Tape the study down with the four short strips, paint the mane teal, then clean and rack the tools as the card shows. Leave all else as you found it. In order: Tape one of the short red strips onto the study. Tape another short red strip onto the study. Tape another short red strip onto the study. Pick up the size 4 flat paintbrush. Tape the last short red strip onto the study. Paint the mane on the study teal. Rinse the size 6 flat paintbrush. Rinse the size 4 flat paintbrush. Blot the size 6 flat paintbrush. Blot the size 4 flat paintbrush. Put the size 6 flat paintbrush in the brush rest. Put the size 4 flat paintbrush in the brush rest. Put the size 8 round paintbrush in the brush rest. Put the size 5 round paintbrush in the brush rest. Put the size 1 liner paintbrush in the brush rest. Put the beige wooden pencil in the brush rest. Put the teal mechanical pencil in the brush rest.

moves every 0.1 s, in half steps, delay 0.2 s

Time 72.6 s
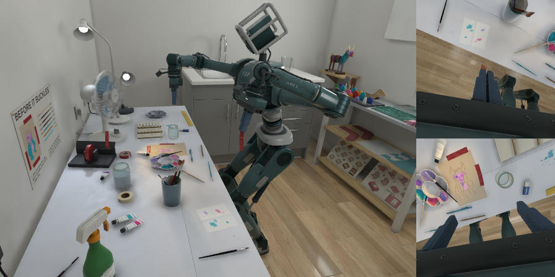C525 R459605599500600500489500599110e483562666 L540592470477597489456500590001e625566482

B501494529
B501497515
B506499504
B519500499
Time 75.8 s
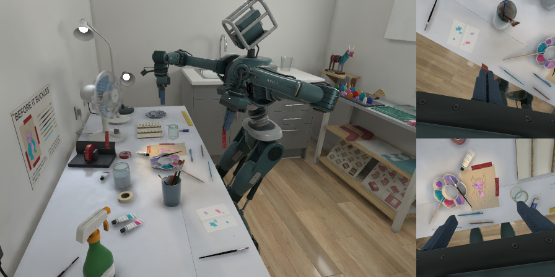C525 R445600585500600500478500598110e463557656 L516597484477596488452500588001e597561470

L439532564500508502500
L442534566500508502500
L448536569500508502500
L451536574499508504500e399532497
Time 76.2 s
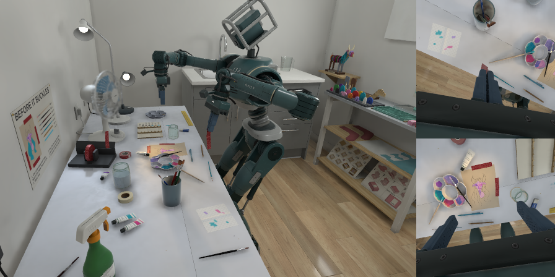C525 R445600585499600500478500598110e463557656 L502604497475596489458499591001e576568463

L455536575498506502500e393532506
L455536577500506502500e396534512
L455540577500508502500
L457538577500508502500
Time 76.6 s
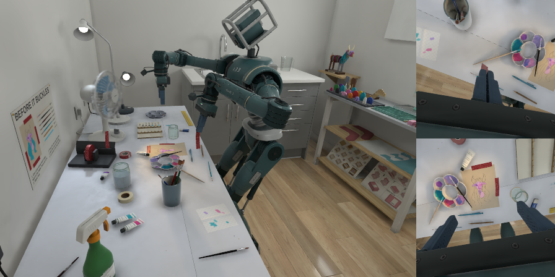C525 R445600585499600500478500598110e463557656 L492612513473596489462500593001e553575464

L459538578500508502500
L462538578500508502500
L466538579500508502500
L474536581499508504500
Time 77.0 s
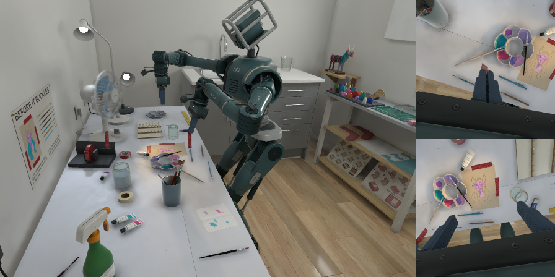C525 R445600585500600500478500598110e463557656 L483621529472595491468500595001e533583472

L482538582499508504500
L490538586500508502500e436526557
L495538587500508502500
L499536587500508502500
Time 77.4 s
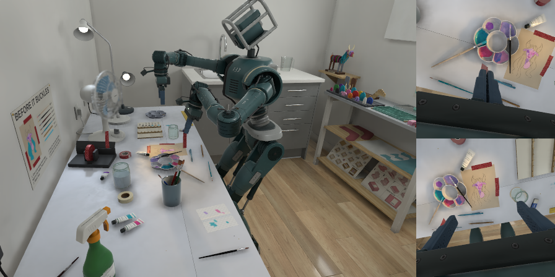C525 R445600585500600500478500598110e463557656 L478629547470595492473500596001e518590483

L505538589500508502500
L505538589500508502500
L506536583500506502500
L504522552502504502500
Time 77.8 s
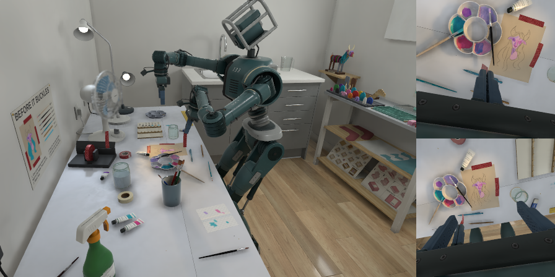C525 R445600585500600500478500598110e463557656 L478637566468594493479500598001e507597498

hold
L500500500
hold
L498502502
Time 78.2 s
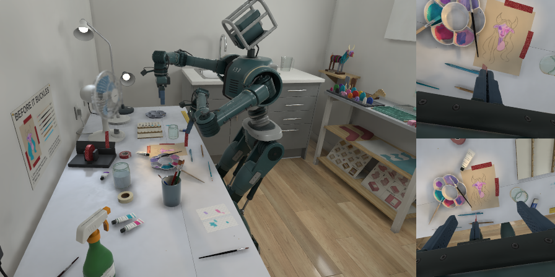C525 R445600585500600500478500598110e463557656 L479641575467594494481500598001e505600504

L496518511501500494500
L494534521502500490500
L493536523
L496530522
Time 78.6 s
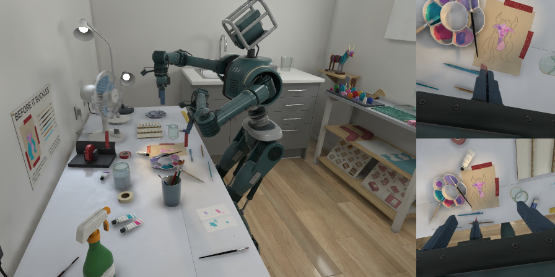C525 R445600585500600500478500598110e463557656 L478643576469595494481500598001e505602506

L496524520500500498500
L497522518
L497522518
L496520520
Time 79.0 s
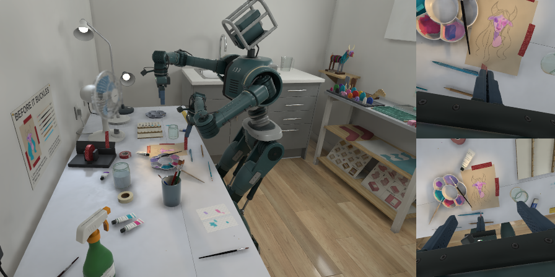C525 R445600585500600500478500598110e463557656 L477650581472596494481500598001e504604510

L493518523e492502521
L493518523
L497512516
hold
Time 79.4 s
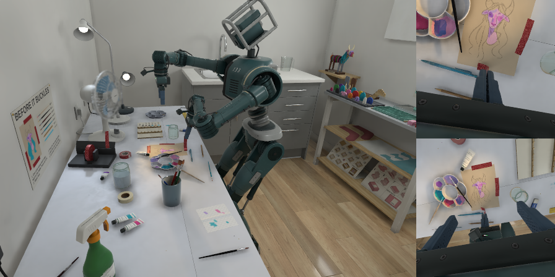C525 R445600585500600500478500598110e463557656 L476654585472596494481500598001e503606514

hold
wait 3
L500498498
hold
hold
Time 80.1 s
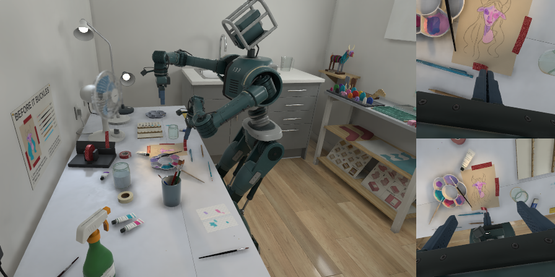C525 R445600585500600500478500598110e463557656 L476655586472596495481500598001e503606515

hold
L502500490
L504498478500502500500
L505494474
L507488477
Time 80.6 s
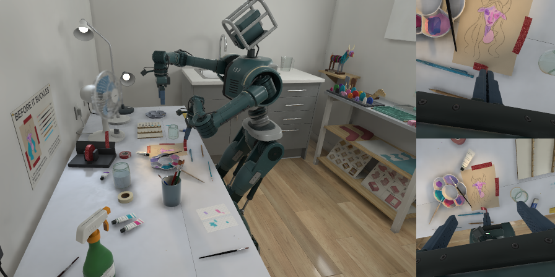C525 R445600585500600500478500598110e463557656 L476655585472596494481500598001e504606512

L506484481
L503482482
L503480484
L503478484
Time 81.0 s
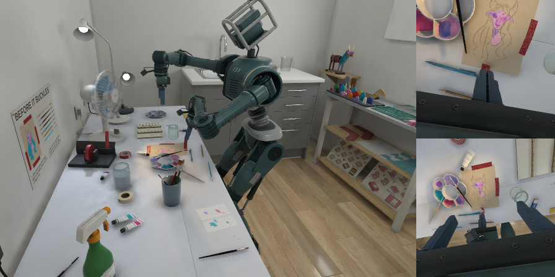C525 R445600585500600500478500598110e463557656 L478652580472596495482500598001e505604508

L503480484
L505482485
L502488490
hold
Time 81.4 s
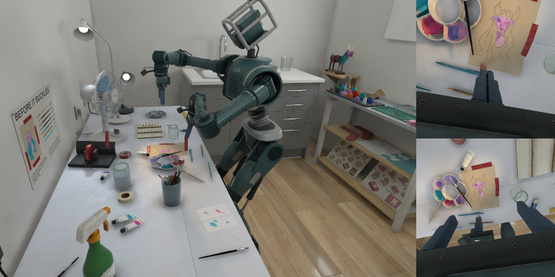C525 R445600585500600500478500598110e463557656 L478648577472596495481500598001e505602505

L500500500
hold
hold
hold
hold
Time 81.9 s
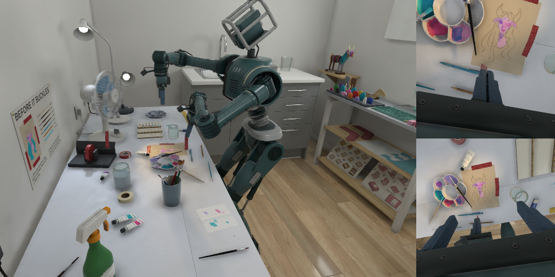C525 R445600585500600500478500598110e463557656 L478647576472596495481500598001e506602505

L502506513500504500500
L501514525500506500500
L499518526
L498520522
L498522520
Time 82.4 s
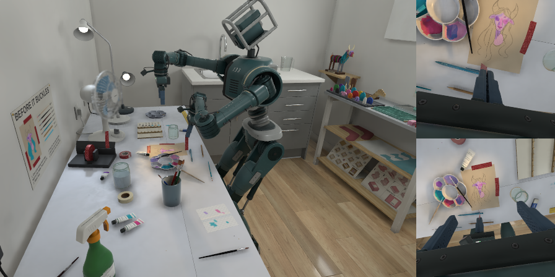C525 R445600585500600500478500598110e463557656 L478649580472596495484500599001e505603508

L496522522
L493522523
L495520524e492502521
L499512516e493500513
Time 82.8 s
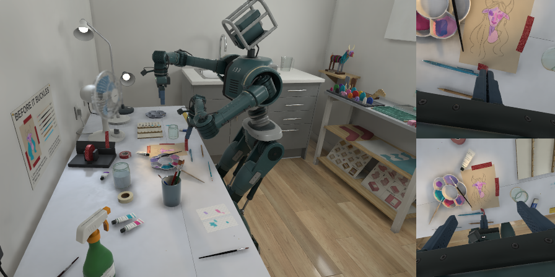C525 R445600585500600500478500598110e463557656 L478654584472596495484500599001e504606512

hold
hold
hold
L495508507500496500500
L489518514500492500500
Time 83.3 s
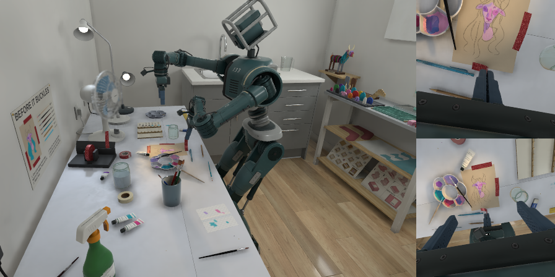C525 R445600585500600500478500598110e463557656 L478655586472596495484500599001e503606514

L491524517500492500500
L495524517500496498500
L495526515
L495526515
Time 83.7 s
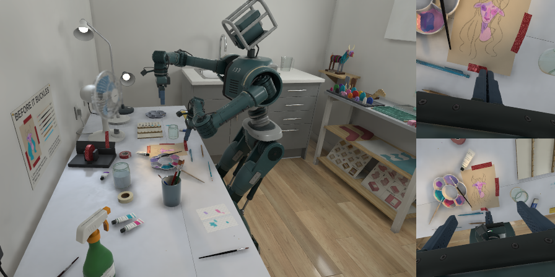C525 R445600585500600500478500598110e463557656 L476659589472596494479500598001e503608518

L495524515
L497520514
L498512510
hold
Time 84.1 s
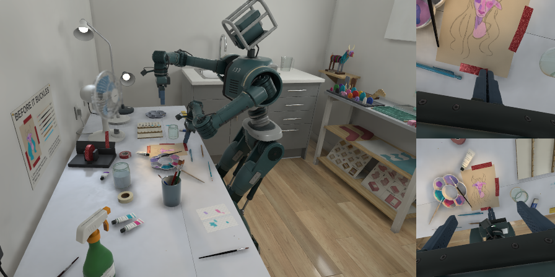C525 R445600585500600500478500598110e463557656 L475664592473596494479500598001e503610522

hold
L500500500
L500500500500500500519
hold
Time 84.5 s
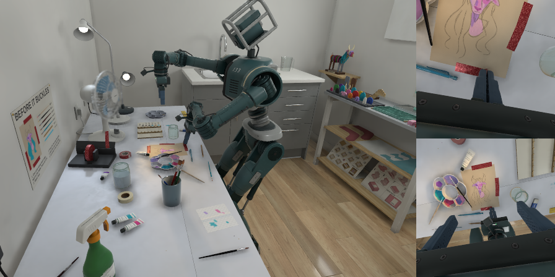C525 R445600585500600500478500598110e463557656 L475665593473596494479500598001e503611522

hold
hold
hold
hold
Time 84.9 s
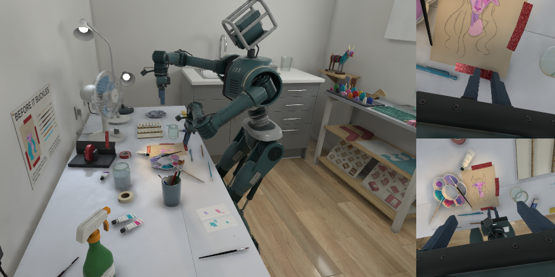C525 R445600585500600500478500598110e463557656 L475665593473596494479500598020e503611522

L500502502
L496508509500500498500
L494512521501500496500
L494510531502500492500
L496502534502500488500
L496482530505500487500
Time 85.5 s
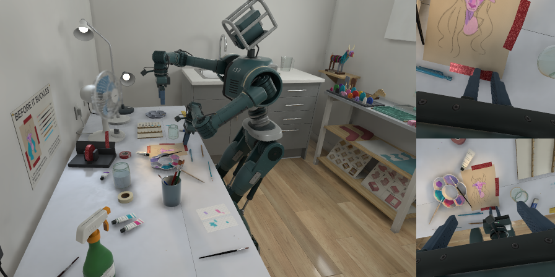C525 R445600585500600500478500598110e463557656 L474667597476597494479500598020e503611526

L497464516505500485500
L504460480503500482500e492480480
L510464447504500480500e500482447
L516474419504500478500e513488423
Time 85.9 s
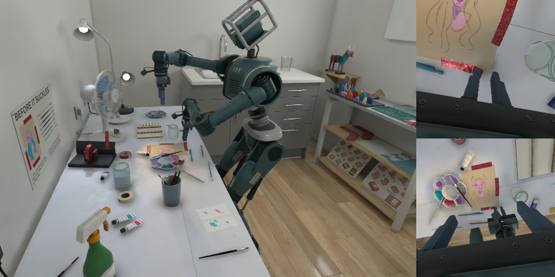C525 R445600585500600500478500598110e463557656 L474661599487599497479500598020e501609528

L519482412504500480500
L513490441502500488500
L504496478
L500500500
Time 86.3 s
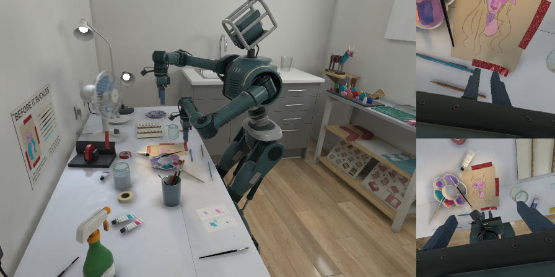C525 R445600585500600500478500598110e463557656 L476657584499600500479500598020e503607516

hold
hold
hold
L502520492500502498480
L503538484
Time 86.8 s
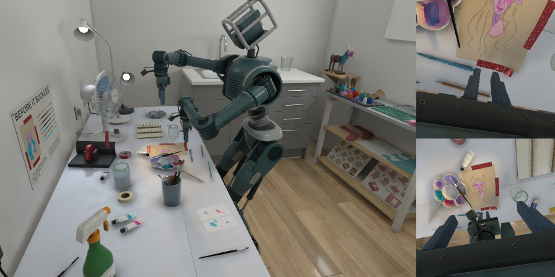C525 R445600585500600500478500598110e463557656 L477657584500600500479500598020e504607514

L505546483501502496500
L505542487
L502534490
L501526496500502500500
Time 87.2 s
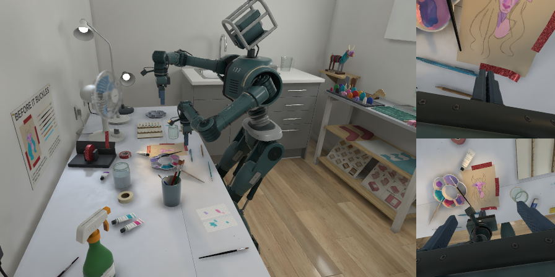C525 R445600585500600500478500598110e463557656 L477664581502600500480500598000e507610511

L500520500
L500518500
L500512500
hold
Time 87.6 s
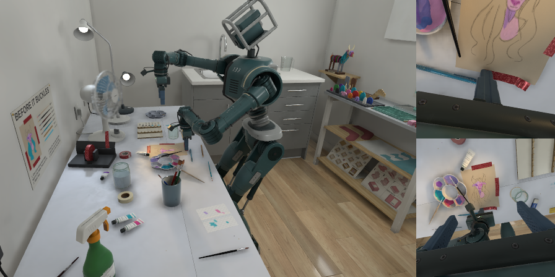C525 R445600585500600500478500598110e463557656 L478670580502600500481500598000e508612511

hold
L500512500500500498500
L500514500
L500516500498498508500
L500514500496498520500
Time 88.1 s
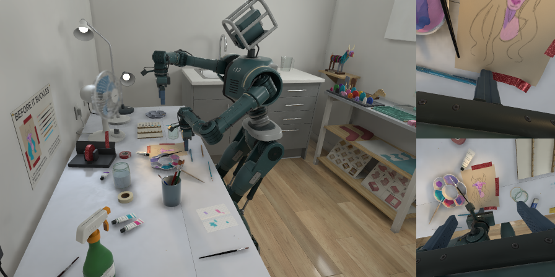C525 R445600585499600500478500598110e463557656 L478670580502600501482500598000e508612511

L500502500497500516500
L500492502
L498492512502500490500
L496494522504500478500e483492525
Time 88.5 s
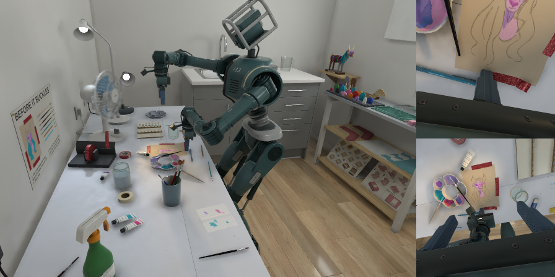C525 R445600585500600500478500598110e463557656 L478670580493600499481500598000e509612511

L497508518503500482500e488496522
L498520508
L502518500498500510500
L500514500496500522500
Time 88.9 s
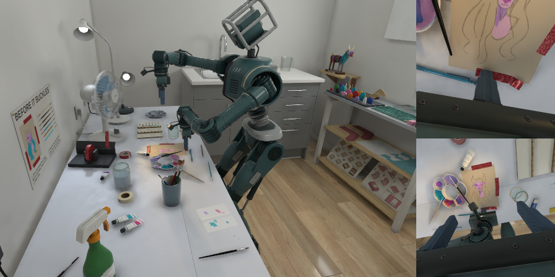C525 R444600585500600500478500598110e463557656 L477670583503600500481500598000e507612514

L502502500497500518500
L502492502499500506500
L498492512502500488500
L496494522504500478500
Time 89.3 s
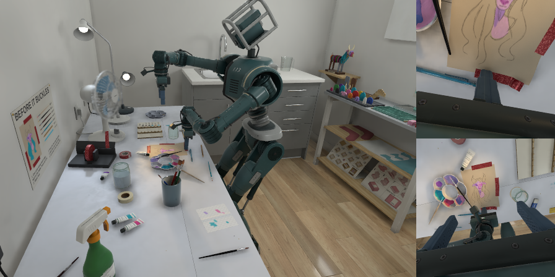C525 R445600585500600500478500598110e463557656 L477670583493600499481500598000e508612513

L497510518503500482500
L499520506501500496500
L500516500498500512500
L500512500496500522500
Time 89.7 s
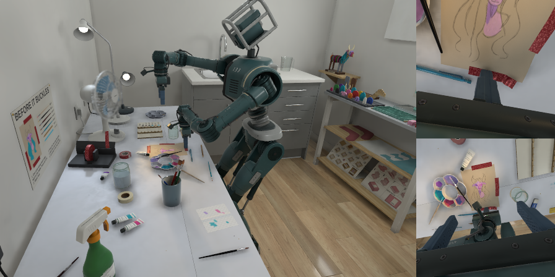C525 R445600585500600500478500598110e463557656 L476670586504600500481500598000e506612518

L500502498497500516500
L500492500
L498492512502500490500
L497494524504500478500
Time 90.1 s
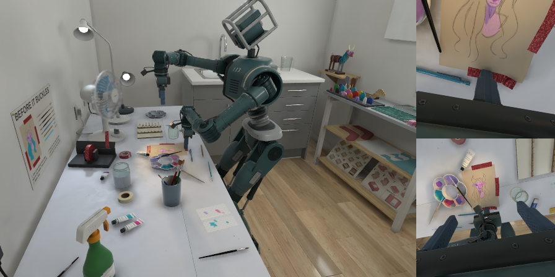C525 R445600585500600500478500598110e463557656 L476670586493600499481500598000e507612516

L497510518503500482500e490496522
L499520506501500496500
L500516500498500512500
L500512500496500522500
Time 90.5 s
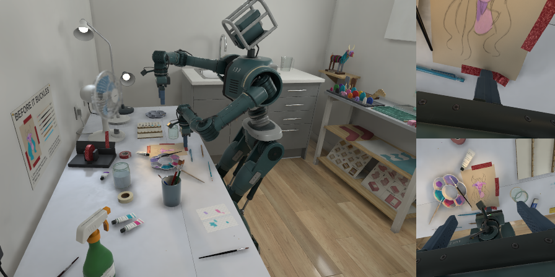C525 R445600585500600500478500598110e463557656 L476670590504600500481500598000e505612520

L500502498497500516500
L500492500
L498492512502500490500
L496494522504500478500
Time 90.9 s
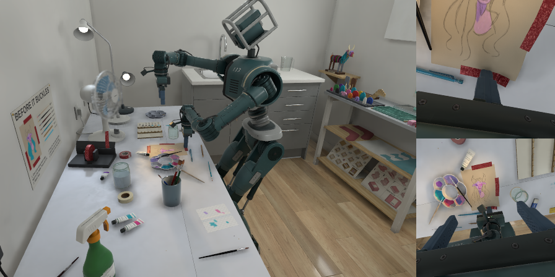C525 R445600585500600500478500598110e463557656 L476670590493600499481500598000e505612519

L497510518503500482500
L498520508501500496500
L502518502498500512500
L502514500498500522500
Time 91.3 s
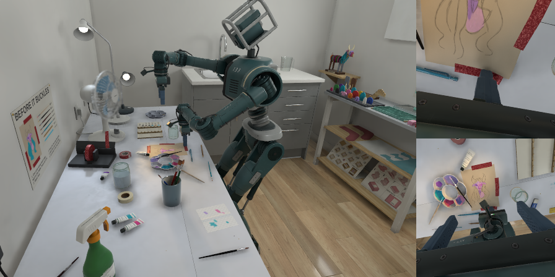C525 R444600585500600500478500598110e463557656 L475670593504600500481500598000e504612524

L502502500497500516500
L502494502
L498492512502500490500
L496494522504500478500
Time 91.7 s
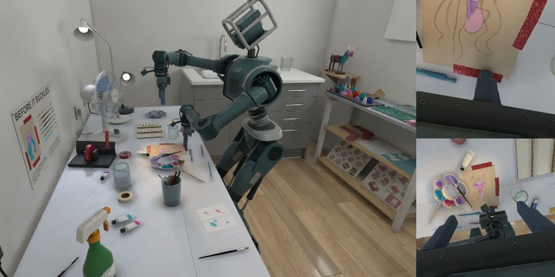C525 R445600585500600500478500598110e463557656 L475670593493600498481500598000e504612523

L497508518503500482500
L498520508
L500518500500500512500
L500514500496500522500e502500488
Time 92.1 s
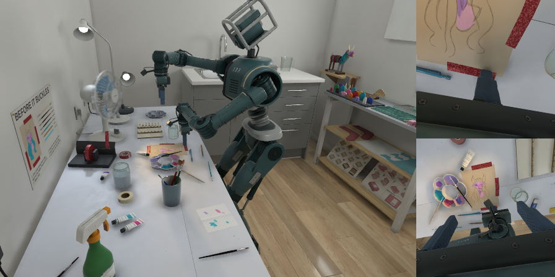C525 R444600585500600500478500598110e463557656 L474670596503600500481500598000e503612527

L500502498497500518500
L500494500499500506500
L498492512502500488500
L496494522504500478500
